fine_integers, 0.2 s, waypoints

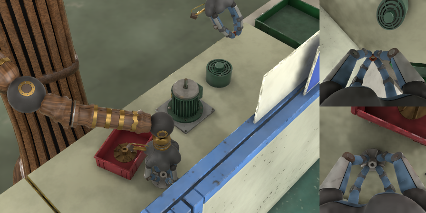R 609 297 27, 0 0 -100, -23 97 0, 34, tips 0 -26 179, 30 0 178, 0 27 179, -29 0 179. L 242 780 241, 52 30 -80, -64 -48 -60, 16, tips 0 18 178, 16 0 178, 0 -18 179, -19 0 178. Camera 1394 -24 1356, -61 25 -75, 40 91 -3
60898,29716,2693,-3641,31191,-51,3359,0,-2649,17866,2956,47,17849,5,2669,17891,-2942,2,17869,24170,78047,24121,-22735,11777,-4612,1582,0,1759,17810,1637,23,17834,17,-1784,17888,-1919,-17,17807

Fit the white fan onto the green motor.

60901,29760,2733,-3634,31191,-56,2524,0,-2256,17869,2556,47,17849,5,2169,17891,-2442,2,17869,24168,78063,24113,-22740,11776,-4617,121,-100,-826,16114,-1775,35,15332,-15,1929,15187,1768,-91,15112
